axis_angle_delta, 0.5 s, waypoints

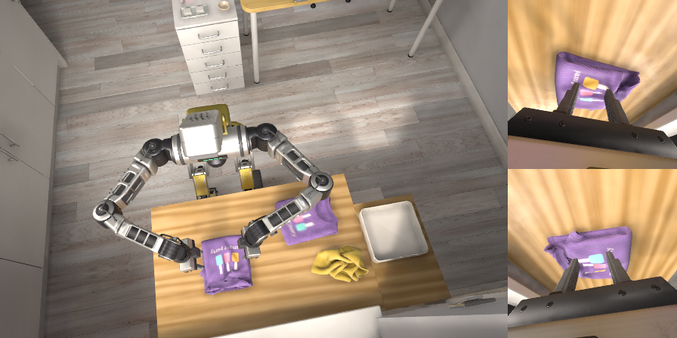R 470 -100 101, 6 31 -95, -100 -5 -7, 49. L 459 74 101, 9 -31 -95, 100 5 8, 46. Base. Camera 723 132 1459, -40 2 -91, 14 99 -4

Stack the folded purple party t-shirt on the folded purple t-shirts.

right position: -7.9 0.5 -1.2; rotation: 0.07 -1.00 -0.03 5.5
left position: -7.8 -0.8 -1.1; rotation: 0.08 -1.00 -0.04 5.6
